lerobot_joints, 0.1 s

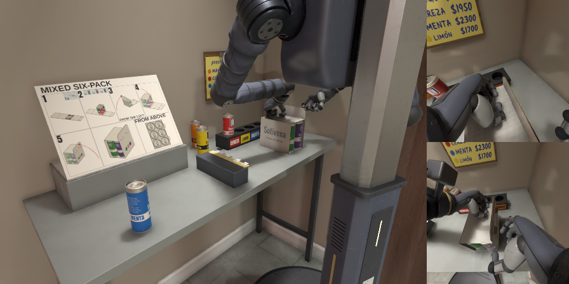R joints -13 18 21 122 59 -89 15, 369 -245 974, -20 64 -74, 97 4 -23, 30, tips 16 16 107, 16 78 108, 6 44 74, -10 40 67, -21 39 60. L joints 47 2 -85 89 4 -76 115, 485 -164 938, 13 -45 -88, -96 -28 0, 5, tips 17 -32 106, 18 -62 108, 7 -43 74, -10 -40 66, -21 -39 60. Torso joints 832. Base. Camera -522 622 1254, 86 -38 -33, -41 -91 -3
{"right_j1.pos": -13.0, "right_j2.pos": 18.4, "right_j3.pos": 21.3, "right_j4.pos": 121.9, "right_j5.pos": 59.5, "right_j6.pos": -88.9, "right_j7.pos": 15.4, "right_grip.pos": 31, "right_thumb_x.pos": 15.7, "right_thumb_y.pos": 16.1, "right_thumb_z.pos": 106.9, "right_index_x.pos": 15.9, "right_index_y.pos": 78.4, "right_index_z.pos": 107.8, "right_middle_x.pos": 5.8, "right_middle_y.pos": 43.6, "right_middle_z.pos": 74.2, "right_ring_x.pos": -10.0, "right_ring_y.pos": 40.1, "right_ring_z.pos": 66.5, "right_little_x.pos": -20.8, "right_little_y.pos": 39.3, "right_little_z.pos": 59.8, "left_j1.pos": 46.6, "left_j2.pos": 1.8, "left_j3.pos": -85.0, "left_j4.pos": 88.9, "left_j5.pos": 3.6, "left_j6.pos": -76.2, "left_j7.pos": 114.9, "left_grip.pos": 6, "left_thumb_x.pos": 17.5, "left_thumb_y.pos": -32.4, "left_thumb_z.pos": 106.1, "left_index_x.pos": 17.9, "left_index_y.pos": -61.8, "left_index_z.pos": 107.8, "left_middle_x.pos": 6.6, "left_middle_y.pos": -43.5, "left_middle_z.pos": 73.9, "left_ring_x.pos": -10.1, "left_ring_y.pos": -40.4, "left_ring_z.pos": 66.3, "left_little_x.pos": -21.0, "left_little_y.pos": -39.5, "left_little_z.pos": 59.6, "t1.pos": 831.9, "forward.pos": 0.0, "left.pos": 0.0, "turn_left.pos": 0.0}

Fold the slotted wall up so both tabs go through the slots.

{"right_j1.pos": -13.1, "right_j2.pos": 18.6, "right_j3.pos": 21.7, "right_j4.pos": 121.8, "right_j5.pos": 59.8, "right_j6.pos": -89.1, "right_j7.pos": 15.3, "right_grip.pos": 36, "right_thumb_x.pos": 14.7, "right_thumb_y.pos": 9.2, "right_thumb_z.pos": 114.9, "right_index_x.pos": 14.9, "right_index_y.pos": 81.4, "right_index_z.pos": 114.8, "right_middle_x.pos": 5.7, "right_middle_y.pos": 43.7, "right_middle_z.pos": 74.2, "right_ring_x.pos": -9.8, "right_ring_y.pos": 40.1, "right_ring_z.pos": 66.4, "right_little_x.pos": -21.3, "right_little_y.pos": 39.3, "right_little_z.pos": 60.1, "left_j1.pos": 46.8, "left_j2.pos": 1.8, "left_j3.pos": -84.7, "left_j4.pos": 89.1, "left_j5.pos": 3.9, "left_j6.pos": -76.6, "left_j7.pos": 114.6, "left_grip.pos": 16, "left_thumb_x.pos": 17.5, "left_thumb_y.pos": -22.4, "left_thumb_z.pos": 108.1, "left_index_x.pos": 15.9, "left_index_y.pos": -72.8, "left_index_z.pos": 108.8, "left_middle_x.pos": 6.5, "left_middle_y.pos": -43.9, "left_middle_z.pos": 73.8, "left_ring_x.pos": -10.1, "left_ring_y.pos": -40.4, "left_ring_z.pos": 66.2, "left_little_x.pos": -20.9, "left_little_y.pos": -39.6, "left_little_z.pos": 59.6, "t1.pos": 831.8, "forward.pos": 0.0, "left.pos": 0.0, "turn_left.pos": 0.0}
